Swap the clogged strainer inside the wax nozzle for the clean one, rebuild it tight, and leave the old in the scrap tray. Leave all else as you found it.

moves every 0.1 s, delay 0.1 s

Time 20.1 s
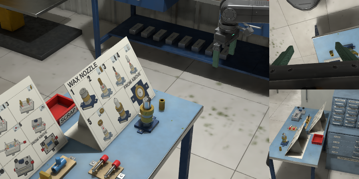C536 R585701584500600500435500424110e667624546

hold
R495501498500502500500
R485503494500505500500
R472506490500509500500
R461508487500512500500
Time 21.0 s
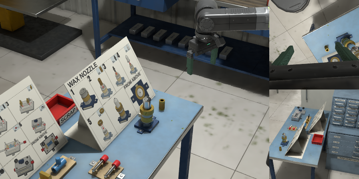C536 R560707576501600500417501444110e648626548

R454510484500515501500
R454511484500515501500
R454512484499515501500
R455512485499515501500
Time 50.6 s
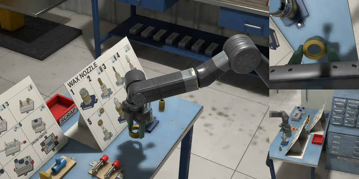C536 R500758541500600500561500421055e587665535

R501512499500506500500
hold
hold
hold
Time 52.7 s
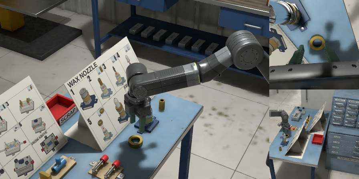C536 R502749546500600500555500416053e590661537

R514460532
R515464534
R515472534
R512489527
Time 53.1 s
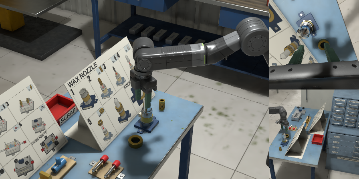C536 R507731560500600500555500416053e597653544

R508506517
R504519507
R502526502
R502528500
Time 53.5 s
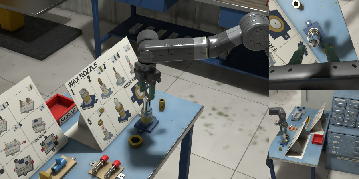C536 R511731568500600500555500416053e599651548

R502526500
R501517500
R501507500
hold
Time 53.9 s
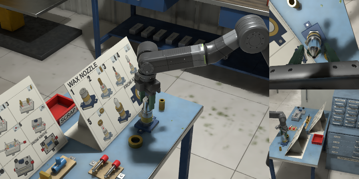C536 R511743568500600500555500416053e596654548

hold
R501499500500500500460
R501499500500500500460
R501499501500500500460
hold
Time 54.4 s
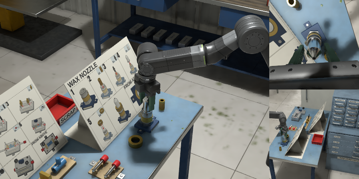C536 R511744568500600500555500416053e596654548

R501499500500500500460
R501499500500500500490
R501499500500500500490
R502499500500500500490
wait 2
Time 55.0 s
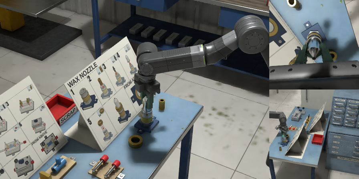C536 R511744568500600500555500416033e596654548

hold
R501499500
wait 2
R501487500
R501475500
R502465500
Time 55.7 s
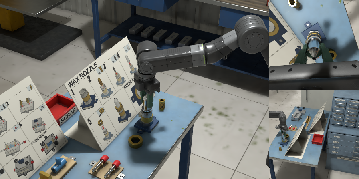C536 R511741568501600500555500416033e596654548

R505462501
R514472505
R524486509
R534505512
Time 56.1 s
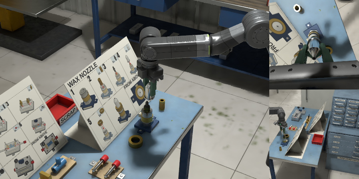C536 R515728569500600500555500416033e601649548

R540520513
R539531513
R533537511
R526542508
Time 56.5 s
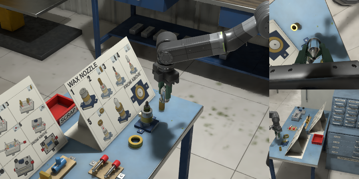C536 R530738575500600500555500416033e611642550

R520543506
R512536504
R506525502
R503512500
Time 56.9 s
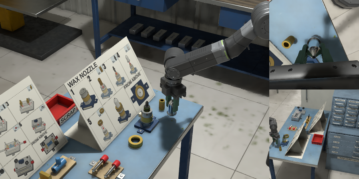C536 R537756577501600500555500416032e609644552

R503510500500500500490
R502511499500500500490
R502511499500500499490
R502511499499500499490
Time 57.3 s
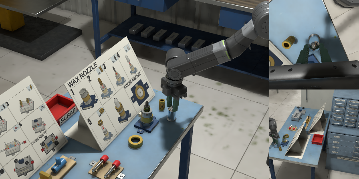C536 R537754577499600501555501417023e609643552

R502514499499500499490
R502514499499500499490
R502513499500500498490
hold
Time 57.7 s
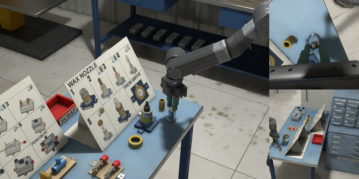C536 R537754577499600500555501417023e609643552

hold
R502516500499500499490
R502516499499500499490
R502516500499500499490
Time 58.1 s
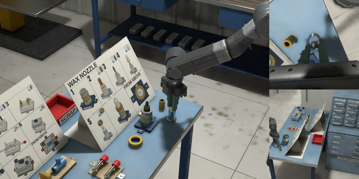C536 R537754577499600501555501417020e610643552

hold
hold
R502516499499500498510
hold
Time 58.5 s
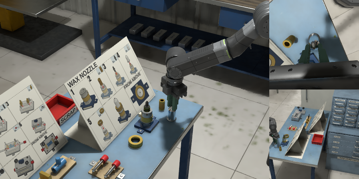C536 R537754577498600501555501417020e610643552

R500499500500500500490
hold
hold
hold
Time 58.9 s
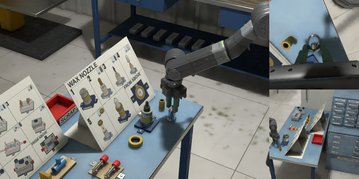C536 R537756577500600500555500417032e609644552

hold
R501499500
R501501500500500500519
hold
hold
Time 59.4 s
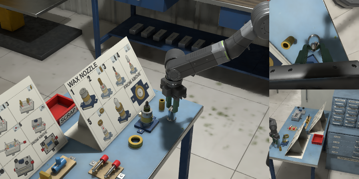C536 R537756577500600500555500417032e609644552

hold
hold
hold
hold
